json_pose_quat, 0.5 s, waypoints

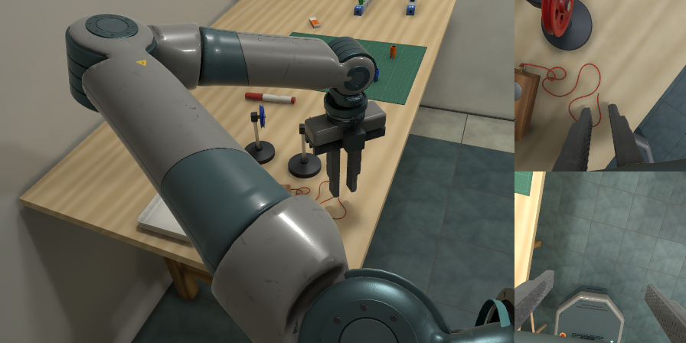R 722 14 334, 0 0 -100, 0 -100 0, 128. L 512 348 49, 0 0 -100, 60 -80 0, 24. Camera -83 236 660, 66 32 -68, 34 -93 -11
{"right": {"position": [0.722, 0.014, 0.334], "rotation": [0.001, 1.000, 0.000, -0.001], "gripper": 0.128}, "left": {"position": [0.512, 0.348, 0.049], "rotation": [0.000, 0.948, 0.318, 0.000], "gripper": 0.024}}

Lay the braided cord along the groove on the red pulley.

{"right": {"position": [0.723, 0.014, 0.334], "rotation": [0.000, 1.000, 0.000, 0.000]}, "left": {"position": [0.512, 0.351, 0.009], "rotation": [0.001, 0.948, 0.318, 0.000], "gripper": 0.017}}
